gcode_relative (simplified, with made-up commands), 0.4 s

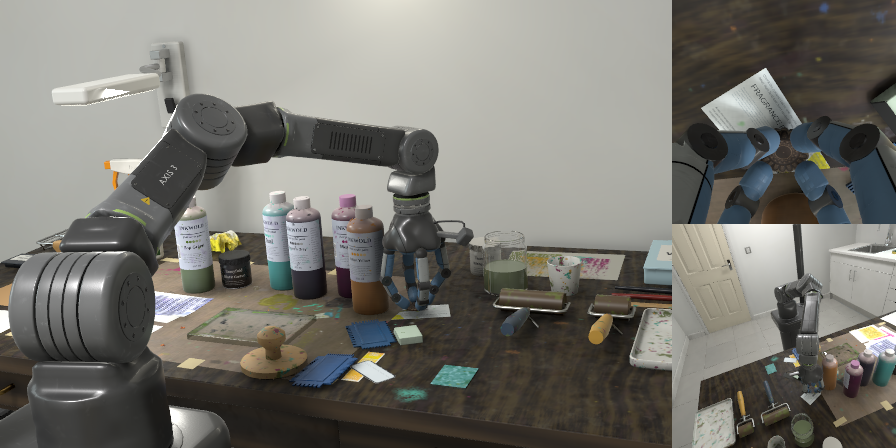R 637 -139 28, 0 0 -100, -57 82 0, 21, tips 0 -15 146, 17 0 147, 0 22 147, -23 0 147. Camera -646 -629 532, 87 42 -26, 42 -90 -8

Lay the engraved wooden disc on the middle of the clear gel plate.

G91 G1 X0.6 Y-0.9 Z2.3 A0.0 B0.0 C0.0 S5.9
